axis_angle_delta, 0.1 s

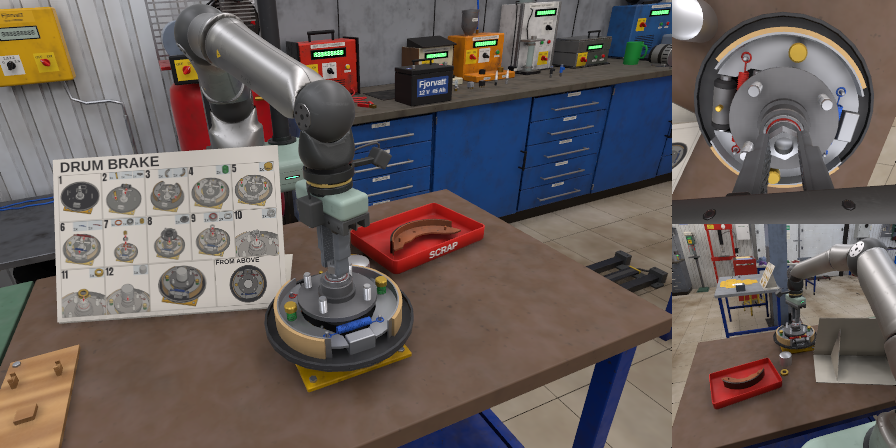R 710 18 149, 0 0 -100, 96 27 0, 23. Camera 1232 -169 487, -84 31 -44, 37 93 -6

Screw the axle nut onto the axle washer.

position: 0.1 0.1 -0.1; rotation: 0.00 0.00 -1.00 27.5; gripper: 0.0
